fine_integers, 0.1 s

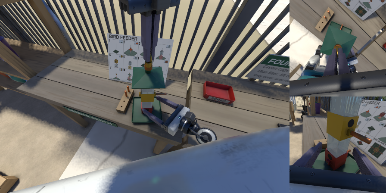R 397 -109 106, 80 55 -24, 57 -82 0, 96. L 425 -90 361, 0 0 -100, 33 -94 0, 5. Base. Head -12 54. Camera 143 -16 541, 58 -12 -81, -21 -98 0
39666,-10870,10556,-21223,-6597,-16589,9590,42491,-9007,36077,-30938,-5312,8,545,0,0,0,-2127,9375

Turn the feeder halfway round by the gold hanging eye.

39609,-10855,10562,-21218,-6602,-16598,9590,42392,-8986,36477,-31379,825,0,24,0,0,3,-2128,9374
